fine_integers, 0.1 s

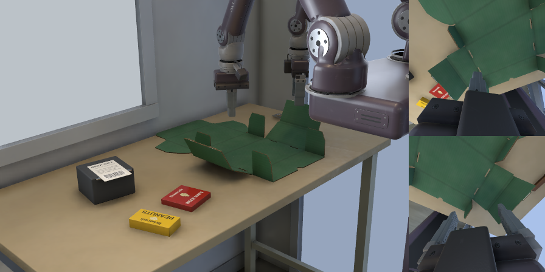R 385 -138 952, 1 0 -100, 64 -77 1, 94. L 460 86 944, 0 0 -100, -63 -77 0, 0. Base. Camera -543 1196 1426, 67 -66 -35, -71 -70 -3
38513,-13824,95184,29500,10693,96,9400,46008,8622,94384,-29566,10581,8,0,0,0,0

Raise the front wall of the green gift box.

35015,-13804,94259,26302,17164,89,9400,46655,7505,92363,-26628,16633,43,47,-2,11,0
